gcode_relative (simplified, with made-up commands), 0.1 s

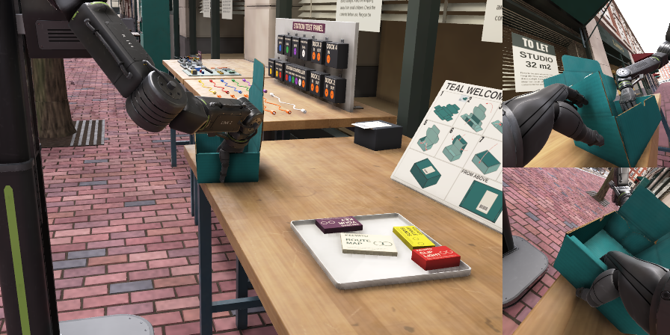R 407 -98 814, -15 -9 -99, -4 100 -8, 4, tips 13 29 104, 17 46 103, 4 45 103, -10 43 101, -23 46 91. L 413 173 885, 12 -85 -52, -57 37 -73, 61, tips 12 -6 107, 17 -78 106, 4 -82 105, -10 -79 102, -23 -80 90. Base. Camera 156 -1387 1236, 24 93 -29, 97 -25 1

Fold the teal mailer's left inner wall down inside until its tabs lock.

T1 G91 G1 X0.0 Y0.0 Z0.0 A0.0 B0.0 C0.0 S0.0
T2 G91 G1 X2.6 Y-2.9 Z0.2 A1.7 B-2.4 C-2.8 S61.2
T2 M100 (thumb) 0.1 2.1 -1.0
T2 M100 (middle) 0.1 1.3 -0.3
T2 M100 (little) 0.3 1.8 0.4
